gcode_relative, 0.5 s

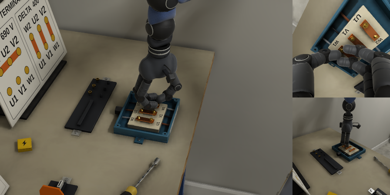R 675 -226 833, 3 -2 -100, 46 89 -1, 0, tips 0 -12 159, 15 13 162, -15 1 156. Base. Camera -25 680 1718, 50 -62 -60, -77 -64 2

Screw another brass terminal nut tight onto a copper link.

G91 G1 X-4.6 Y-4.0 Z-0.6 A-0.3 B-0.3 C-49.3 S0.0
